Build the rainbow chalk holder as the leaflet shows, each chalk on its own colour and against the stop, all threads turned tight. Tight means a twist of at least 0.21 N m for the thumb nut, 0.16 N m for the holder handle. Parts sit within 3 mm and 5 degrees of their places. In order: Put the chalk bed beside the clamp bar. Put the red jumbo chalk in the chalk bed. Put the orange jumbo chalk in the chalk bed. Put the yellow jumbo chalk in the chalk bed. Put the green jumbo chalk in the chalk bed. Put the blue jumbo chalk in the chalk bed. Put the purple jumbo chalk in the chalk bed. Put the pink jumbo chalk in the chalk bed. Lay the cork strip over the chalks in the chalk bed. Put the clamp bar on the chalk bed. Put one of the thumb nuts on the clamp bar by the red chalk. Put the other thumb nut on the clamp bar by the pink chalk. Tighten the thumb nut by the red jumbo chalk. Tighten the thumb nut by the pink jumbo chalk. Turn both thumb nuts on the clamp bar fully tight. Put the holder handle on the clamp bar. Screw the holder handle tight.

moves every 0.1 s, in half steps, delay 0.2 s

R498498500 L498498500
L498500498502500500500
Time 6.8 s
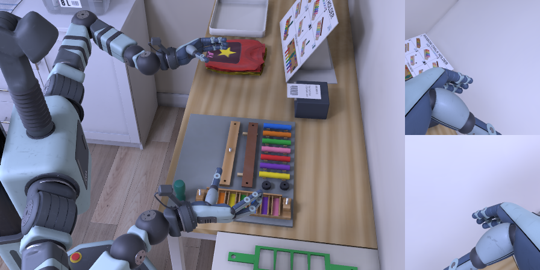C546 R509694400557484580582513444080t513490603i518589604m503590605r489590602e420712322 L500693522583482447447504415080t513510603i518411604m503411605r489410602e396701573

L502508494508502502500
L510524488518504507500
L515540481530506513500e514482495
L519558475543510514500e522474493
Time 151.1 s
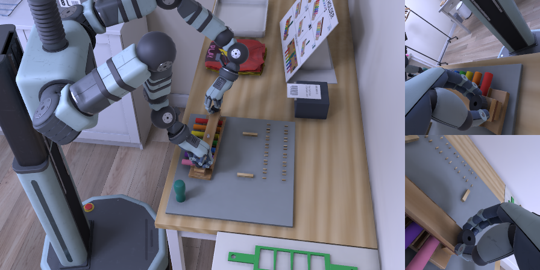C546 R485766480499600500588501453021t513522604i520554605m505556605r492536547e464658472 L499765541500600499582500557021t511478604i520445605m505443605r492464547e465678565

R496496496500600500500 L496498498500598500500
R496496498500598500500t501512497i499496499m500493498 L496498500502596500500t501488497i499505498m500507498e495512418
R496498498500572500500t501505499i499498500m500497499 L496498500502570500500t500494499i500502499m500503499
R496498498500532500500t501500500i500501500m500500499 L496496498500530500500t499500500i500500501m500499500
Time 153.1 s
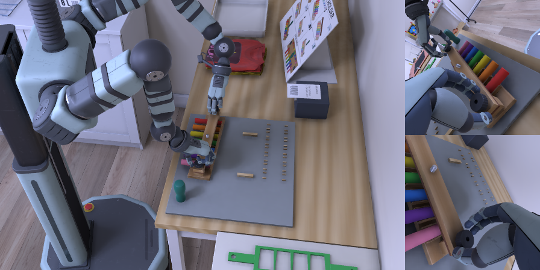C546 R485766479500600499595501532031t513517605i520561605m506561605r492534555e463651444 L499765541500600500514500599032t512483605i520438605m506439605r492466555e458666581

R498498500500420500500 L498498500500424498500
R496498502502410500500 L498498500500416498500
R496500502502402500500 L500500502500406500500
R498500500500398500500 L500500502500402500500
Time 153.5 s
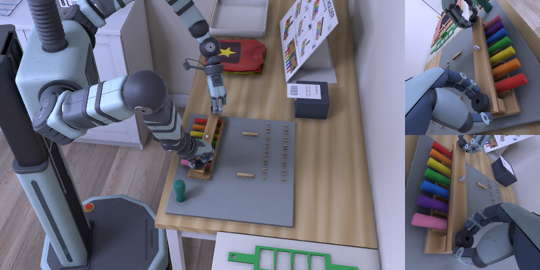C546 R485766479499600500563501577031t513517605i520561605m506561605r492534556e461655427 L499765540500600500459500591032t512483605i520438605m506439605r492466555e454660586

R498500500500400500500 L500498500502404500500
R498498500500406500500 L500498500502408500500
R496498500500410500500 L500498500500412500500
R496498500500412502500 L500498500500412498500
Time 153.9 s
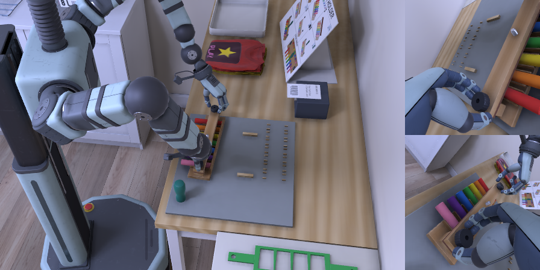C546 R485766479500600500494500600031t513517605i520561605m506561605r492534556e464658432 L499765541499600500409499542032t512483605i520438605m506439605r492466555e454656578

R496498502500414502500 L500498500500412500500
R496500500500410500500 L500500500500410500500
R496500500500406500500 L498500500502406500500e517534421
R496498502498424500500 L496500502502422500500
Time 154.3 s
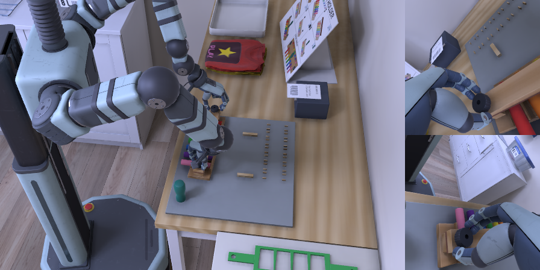C546 R485766479500600500433500575031t513517605i520561605m506561605r492534556e468661447 L499765540499600499402499478032t512483605i520438605m506439605r492466555e457656559

R496498502498464500500 L496498502500460500500
R496498502500492500500 L498498502
R496498500500500500500
hold
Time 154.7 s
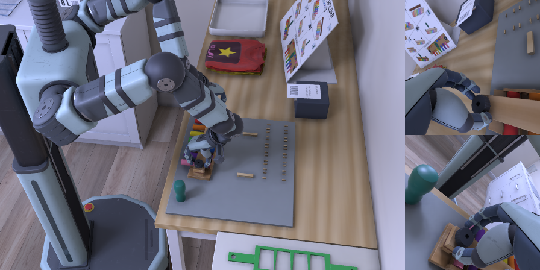C546 R485766479500600500408500539031t513517605i520561605m506561605r492534556e469662457 L499765540500600499421499439032t512483605i520438605m506439605r492466555e459660552

R498498498500502500500t500504500i499497500m500497500 L498500498t500496500i500504500m500504500
R498498496500506500500t500505500i499496500m500496500 L498500496502504500500t500494500i500506500m500505500
R496498496500512500500t500505500i500496500m500496500 L496500496502508498500m500505500
R496500498500514500500t500502500i500496500m500496500 L498498498500512498500t501500500i500506500m500505500
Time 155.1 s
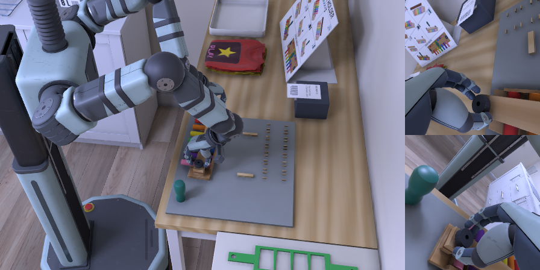C546 R485766479500600500408500540028t513519605i520560605m506560605r492534556e469662457 L499765540500600499421499439028t512482605i520440606m506441605r492466555e459660551

R496500500500532500500t500499500i500496500m500496500 L498500500500532500500t501498500i500501500m500501500
R498500500500566500500t500502499i500501500m499500500 L498502500500566502500t501491498i499504499m500503499e496486562
R500500500500588498500t501510498i500499500m499498499r500500499 L498500500500586500500t501483495i499506497m500506497r500500498
R500500500500592498500t502517496i499495499m499494498r500500497 L498498500498590498500t501480494i499509497m499508496
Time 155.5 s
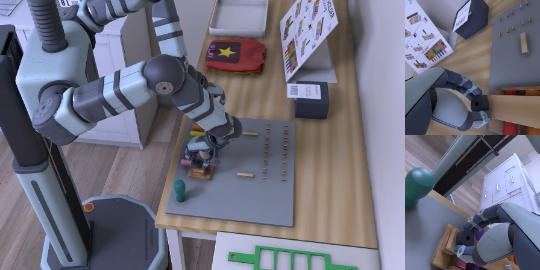C546 R484766479499600500419500558024t512519605i520556605m506557605r492534556e468661448 L499765539500600500410500456023t513480605i520444606m505444606r492466555e458658557

R498500502500588500500t502518495i499491498m500491497 L498498502498588500500r500500497
R498498502500588500500i499491497m500491496r500500498 L500498502500588500500i499509498m500509497
R498498502500590500500t502518494i499490497m500490496r500500498 L500498500500590500500t500482494r500500498
R500500500500594498500r500500498 L498496500500594500500r500500498
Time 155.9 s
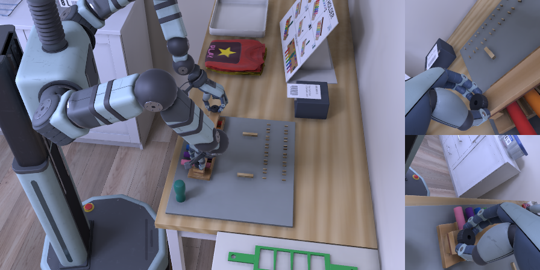C546 R485766479499600500474500596020t512523604i520556605m505557605r492534553e464658433 L499765540500600500402500520020t513477604i520445605m505444605r492466552e455657578

R500498500500596498500i498492498m500491497r500500498 L498498500498598500500
R500498500500598498500r500500498e491494486 L498498500498600500500r500500498
R502500500500598498500 L498496500500598500500
R502498500500586498500t502517495r500500498 L498498500500586498500r500499498
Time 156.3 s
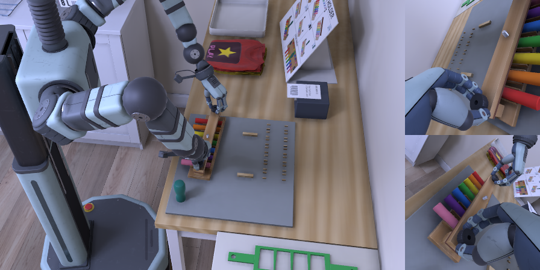C546 R485766479499600500543501590020t512523604i520556605m505557605r492534551e460656427 L499765540500600500439500579020t513477604i521445605m505444605r492466550e454661587

R500498500500574500500e514496542 L496498500500574500500
R500500500500570500500e516496557 L496498500500568500500
R500498498500566500500i498491497r500501499e513488594 L496498500500564500500
R498498500498564500500e514496604 L496498500500562500500t499483495r500499499
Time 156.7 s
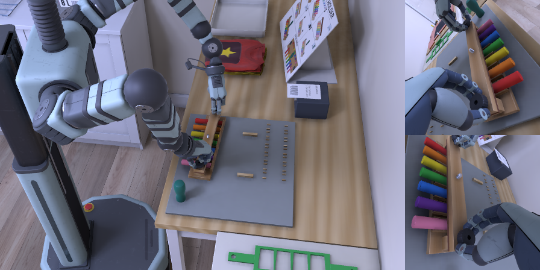C546 R485766479499600500588501548020t512523604i520556605m505557605r492534548e463654436 L499765540501600500497500600020t513477604i521445605m505444605r492465548e458666582

R498498500498564498500e517514589 L496498500500562502500
R500498498500568498500e511520592 L496498500500566502500
R500498498500574498500r499501499 L496498500500572500500
R500496498500582498500e493514592 L496498500502578500500
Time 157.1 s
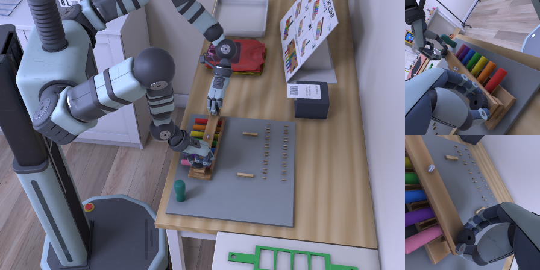C546 R485766479499600500600501503020t512523604i520556605m505556605r492535548e466655457 L499765540500600499543500590020t512477604i521445605m505444605r492464547e462672575

R500496498500592498500 L496498500502586500500
R500498496500598498500 L496498498500594500500
R498498496500600498500 L496498498500596500500
R496496496500600500500 L496498500500598500500
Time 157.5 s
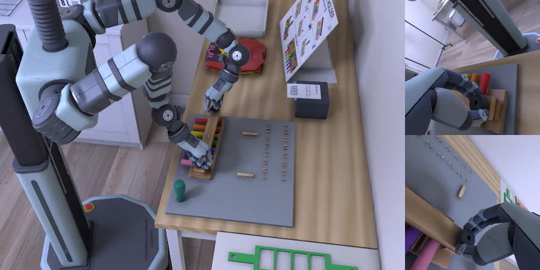C546 R485766479500600500582501443020t512523604i520556605m505556605r491536547e464658474 L499765540500600500588500548020t512477604i521445605m505444605r492464547e465679562

R496496498500600500500 L496498500502598500500
R496498498500586500500t502511497i499495499m500494498 L496496500502582500500t501489497i499505498m500506498
R496498498500548500500t500502500i500499500m500499500 L496496500500546500500t500498500i500501500m500501500
Rt500499500i500501500m500501500 L496496500500512500500t500501500i500499500m500499500
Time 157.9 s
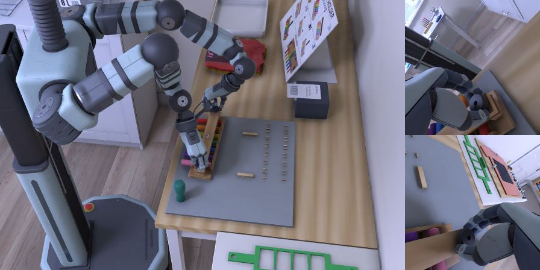C546 R485766479500600500522500402020t512523604i519556605m505556605r491536547e466664476 L499766540500600500597500477020t511478604i521445605m505444605r492464547e465683546

R496496500500492500500 L496496502500492500500i500499500
R496496500500470500500i500501500m500501500 L496496502500470500500i500499500m500499500
R498498500500436500500t500499500i500501500m500501500 L496498500500438500500t500500499i500499500m500499500
R500498500500410500500t500496500i500504500m500504500 L496500500500412498500t501503500i500496500m500496500
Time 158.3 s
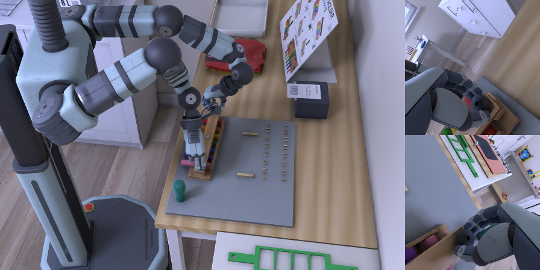C546 R485766479500600500514500401024t512521605i520557605m505558605r491536547e466663476 L499765540500600500595500470024t511480605i521444605m505442606r492464547e465683547

R498498500500400500500i500503500 L496498502500402498500t501504500i500495500r500501503
R498498500500400500500 L496498500500400500500t501503500r500502505
R498500500500402500500r500499504 L498498498500402500500t501501500i499498500r500502505
R498500500500404500500 L500498498500408500500r500501505
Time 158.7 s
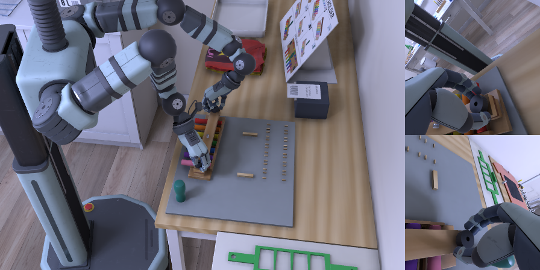C546 R485766479500600500572500431031t512517605i520561605m505561605r491536547e463657474 L499765540501600500594499534031t512483604i521440605m505439606r492465549e465678563

R498500498500414500500i500501500r500499504e509484426 L500498498500418500500
R498500498500424500500r501499504e501478426 L498498498500426500500e480470553
R498500500500430500500r501499504e493476426 L498498498500432498500r500500501
R498498500500434500500r500499503e493482418 L498498498500436498500
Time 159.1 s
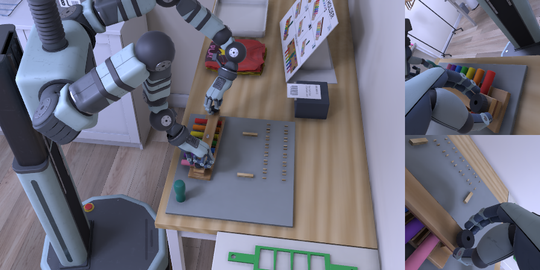C546 R485766479499600500600501491032t512517605i520561605m505562605r491535551e464653461 L499765540500600500553500585032t512483604i520439605m505438606r492467555e462671575

R496498500502436500500r500500502 L498498498500440500500
R498498502502434502500e498516384 L498498500500438500500
R500500500500428500500 L500500498500432498500
R498498502500422500500 L500500500500426498500
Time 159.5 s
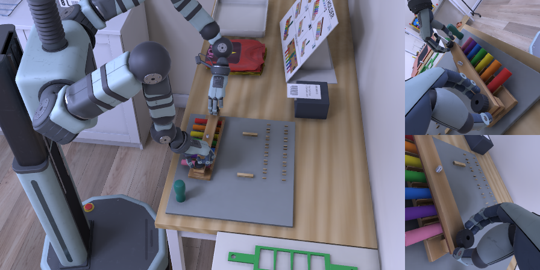C546 R485766479499600500592501539032t512517605i520562605m505562605r492534555e462652440 L499765540500600500507500600032t512483604i520439605m505438606r492467555e457665583

R496498502502416500500 L498498500500418498500
R498498502502406500500 L498498500500410500500
R498500500500400500500 L500498502500404500500
R498500500500398500500 L502498502500402498500e501486478
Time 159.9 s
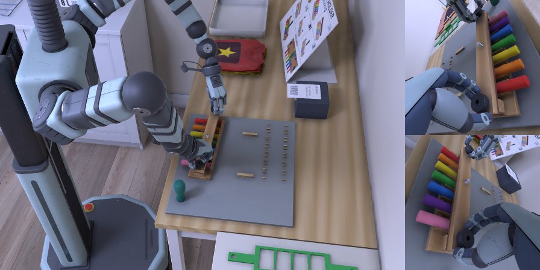C546 R485766479499600500554500584032t512517605i520562605m505562605r492534555e461656427 L499765540500600500450500587032t512483604i520439605m505438606r492467555e453660587

R496500502500402500500 L500500500500404498500
R496498500500408502500 L500500500500410500500
R496498500500412502500 L500498500500414500500
R494500500500414500500 L498498500500414500500
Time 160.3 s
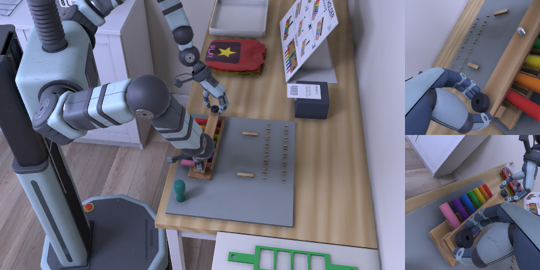C546 R485766479500600500483500599032t512517605i520562605m505562605r492534555e465658435 L499765540500600500405500532032t512483604i520439605m505438606r492467555e455657578

R494498500500412500500 L498498500502412500500
R496498502500408500500 L498500500502406500500
R498498502498412500500 L498500502502410498500
R498498502498446500500 L498500502500444498500
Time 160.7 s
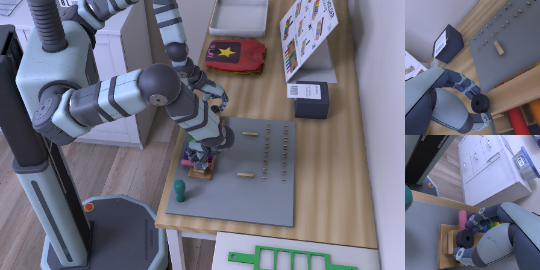C546 R485766479500600500426500567032t512517605i520562605m505562605r492534555e469661451 L499765540500600500405499469032t512483604i520439605m505438606r492467555e458658557

hold
hold
hold
R498498496500506500500t501503500i500498500m500497500 L498498498500502500500t500498500i500503500m500503500
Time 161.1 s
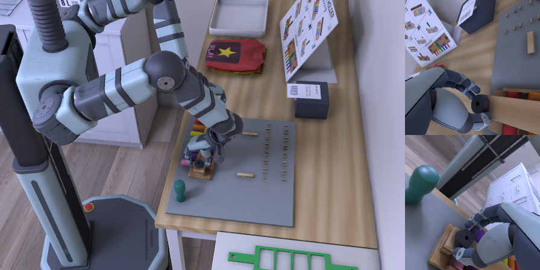C546 R485766479500600500408500539032t512517605i520562605m505562605r492534555e469662458 L499765540500600499421500439032t512483604i520439605m505438606r492467555e459661551

R500500496500510500500t501506500i500495500m500495500 L498498498500506502500t500494500i500505500m500506500
R500500498500512500500i500495500m500495500 L498498498500510502500t500495500i500505500
R498500500500518500500t500505500i500495500m500495500 L498500500500518500500t500496500i500506500m500506500
R498500500500548500500t500499500i500495500m500494500 L498500502500548500500t500499500i500502500m500502499
